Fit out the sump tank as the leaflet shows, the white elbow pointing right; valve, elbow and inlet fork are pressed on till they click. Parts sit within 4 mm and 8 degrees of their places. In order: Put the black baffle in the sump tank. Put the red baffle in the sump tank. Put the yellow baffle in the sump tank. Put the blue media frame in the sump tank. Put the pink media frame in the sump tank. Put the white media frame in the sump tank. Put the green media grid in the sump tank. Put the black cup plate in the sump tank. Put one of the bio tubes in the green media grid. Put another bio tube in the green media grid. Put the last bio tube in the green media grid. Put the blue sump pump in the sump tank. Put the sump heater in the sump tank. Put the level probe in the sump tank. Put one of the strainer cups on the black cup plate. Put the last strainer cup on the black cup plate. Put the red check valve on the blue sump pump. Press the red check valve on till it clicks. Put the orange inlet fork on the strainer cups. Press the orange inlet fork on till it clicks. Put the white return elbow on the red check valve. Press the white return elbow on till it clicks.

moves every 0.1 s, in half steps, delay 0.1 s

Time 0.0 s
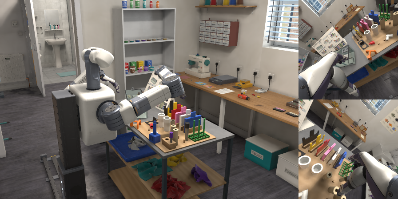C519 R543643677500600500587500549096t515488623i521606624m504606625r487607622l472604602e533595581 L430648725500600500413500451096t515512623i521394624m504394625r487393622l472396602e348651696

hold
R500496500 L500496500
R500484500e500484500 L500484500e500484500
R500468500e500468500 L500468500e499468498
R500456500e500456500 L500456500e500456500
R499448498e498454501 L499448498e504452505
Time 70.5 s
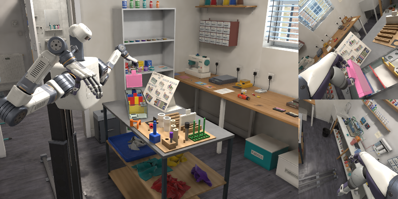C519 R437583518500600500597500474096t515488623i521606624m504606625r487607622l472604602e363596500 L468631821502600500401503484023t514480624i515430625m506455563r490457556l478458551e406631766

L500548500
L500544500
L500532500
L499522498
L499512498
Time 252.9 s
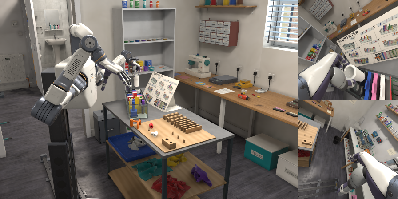C519 R465583539500600500600500500096t515488623i521606624m504606625r487607622l472604602e399596502 L470642837501600499440500420031t515485624i516423625m507455562r490457556l478459551e398634775

L433518540501486502500
L449534531500490500500
L469550520500494500500
L485556511
L495554504501498502500
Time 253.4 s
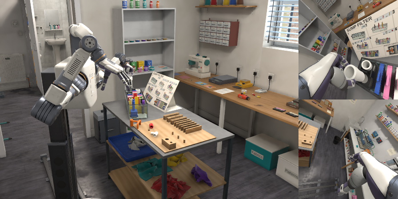C519 R465583539500600500600500500096t515488623i521606624m504606625r487607622l472604602e399596502 L456650845500600499448500415031t515485624i516423625m507455562r490457556l478459551e393639772

L500548500
L499536498
L499524498
L500510500502500499500
hold
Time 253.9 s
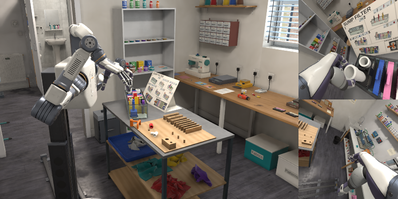C519 R465583539500600500600500500096t515488623i521606624m504606625r487607622l472604602e399596502 L455660845500600500449500414031t515485624i516423625m507455562r490457556l478459551e392643769

hold
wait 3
L501502497
L501504497501500502500
L499506498
L500506500
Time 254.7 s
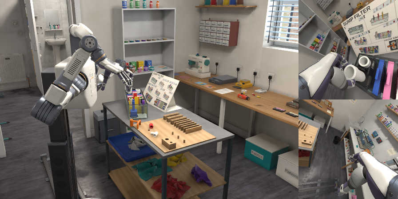C519 R465583539500600500600500500096t515488623i521606624m504606625r487607622l472604602e399596502 L455661845499600500449500414031t515485624i516423625m507455562r490457556l478459551e392644768

L500508500
L500510500
L500510500e493500498
L500506500
L500502500
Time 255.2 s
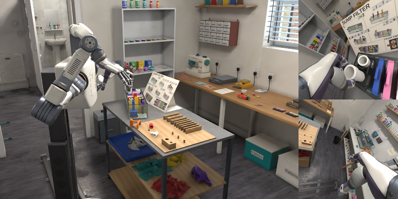C519 R465583539500600500600500500096t515488623i521606624m504606625r487607622l472604602e399596502 L455663845499600500449500414031t515485624i516423625m507455562r490457556l478459551e391645768

hold
hold
L500518500
L500538500501500502500
L500548500
L500550500
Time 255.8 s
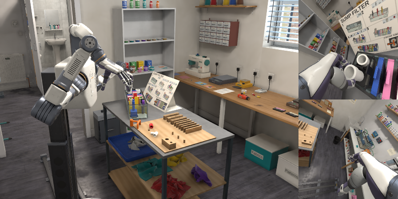C519 R465583538500600500600500500096t515488623i521606624m504606625r487607622l472604602e399596502 L455667845499600500449500414031t515485624i516423625m507455562r490457556l478459551e391646767

L498542501
L500532500
L500526500
L500520500
L500510500
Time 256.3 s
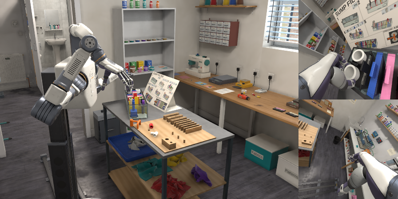C519 R465583539500600500600500500096t515488623i521606624m504606625r487607622l472604602e399596502 L455678845498600500449500414031t515485624i516423625m507455562r490457556l478459551e391649764

L500504500
hold
hold
L500498500t501491499i500509499
L500492500t500501500i500501500
L500478500t500502500i500498500
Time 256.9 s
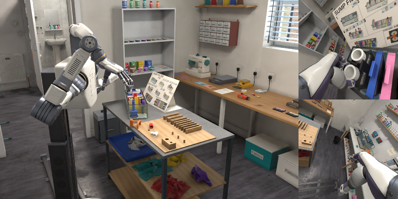C519 R465583538500600500600500500096t515488623i521606624m504606625r487607622l472604602e399596502 L455679845498600501449500414031t515485624i516423625m507455562r490457556l478459551e391650764

L502464499t500504500i501496500
L519454500502502499500t500506500i500492500m500501503r500501502l500501502
L538454501503504497500t500505500m500501506r500504503l500501504
L563470499505506494500t500502500i500496500r500501505l500501503
L579490498508508493500m500500506r500501503l501501505
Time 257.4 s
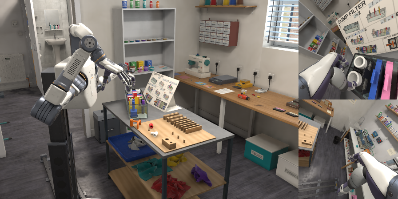C519 R465583538500600500600500500096t515488623i521606624m504606625r487607622l472604602e399596502 L461669845500600503447502415042t515492624i516415626m507456567r490459558l478460554e393646766

L586500500508508493500i499500500m500500506r500500502l501501504
L577506498508508493500r500499504l501501504
L548520499m500500503r500499504
L521536500503502497500
L504542501r500500502
